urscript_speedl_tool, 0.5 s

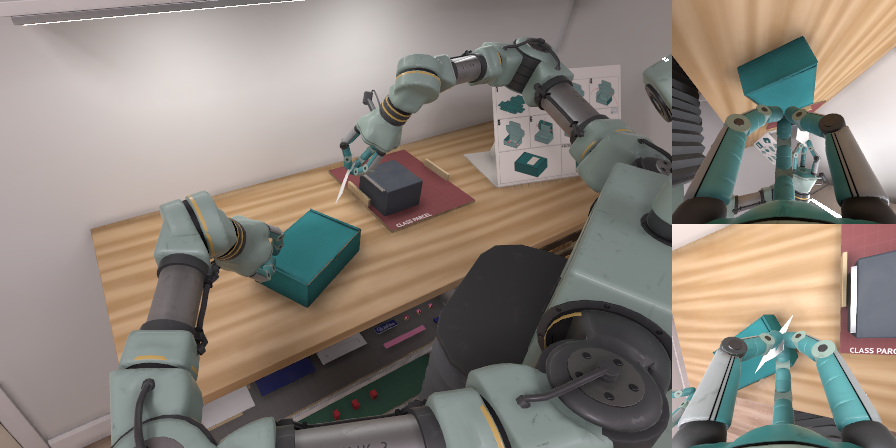R 51 478 812, -44 88 20, 88 46 -9, 0, tips 0 -10 146, 4 2 146, -7 2 146. L -105 510 559, 25 74 62, -93 0 38, 4, tips 0 10 147, 9 -5 147, -9 -5 147. Base. Camera 650, 2 62 79, 100 -3 0

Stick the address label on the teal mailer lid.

speedl(in_tool([-0.050, -0.019, -0.002, -0.08, -0.49, 1.38]), a=5) # right
rq_move(255) # right
set_thumb([0.000, 0.000, 0.000]) # right
set_index([0.000, 0.000, 0.000]) # right
set_middle([0.000, 0.000, 0.000]) # right
speedl(in_tool([0.000, 0.000, 0.000, 0.00, 0.00, 0.00]), a=5) # left
rq_move(248) # left
set_thumb([0.000, 0.000, 0.000]) # left
set_index([0.000, 0.000, 0.000]) # left
set_middle([0.000, 0.000, 0.000]) # left
set_base([0.000, 0.000, 0.000])
